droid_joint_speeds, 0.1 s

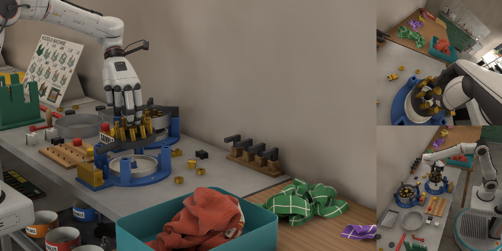R joints -8 17 95 -67 109 94, 561 -58 978, 2 -3 -100, -41 -91 2, 19, tips 22 45 176, 34 87 178, 8 85 178, -15 61 80, -31 60 72. Torso joints 436. Base. Camera -455 -1437 1513, 64 70 -31, 74 -68 -1

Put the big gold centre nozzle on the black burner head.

[-0.02, 0.01, 0.11, 0.08, -0.17, 0.17, 0.97, 0.000, 0.000, 0.000, 0.000, 0.000, 0.000, 0.000, 0.000, 0.000, 0.000, 0.000, 0.000, 0.000, 0.000, 0.000, 0.001, 0.000, 0.000, 0.00]
